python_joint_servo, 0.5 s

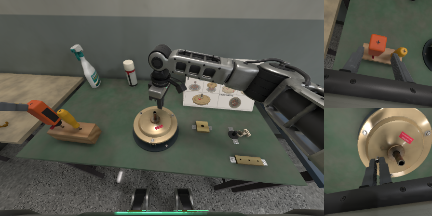R joints 81 12 -83 86 81 -93 4, 447 6 143, 0 1 -100, -93 36 0, 7. L joints 93 119 -83 128 -88 60 3, 337 453 255, 62 -7 -78, -11 -99 0, 58. Torso joints 386. Base. Head 0 49. Camera 118 0 496, 66 0 -75, 0 -100 0
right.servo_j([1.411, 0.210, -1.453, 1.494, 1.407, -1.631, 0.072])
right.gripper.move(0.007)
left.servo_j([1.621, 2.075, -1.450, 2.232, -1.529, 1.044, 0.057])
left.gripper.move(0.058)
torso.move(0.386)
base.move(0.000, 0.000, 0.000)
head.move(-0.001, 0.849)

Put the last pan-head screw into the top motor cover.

right.servo_j([1.385, -0.150, -1.477, 1.049, 1.348, -1.575, 0.011])
right.gripper.move(0.000)
left.servo_j([1.621, 2.075, -1.450, 2.233, -1.528, 1.044, 0.057])
head.move(-0.001, 0.846)
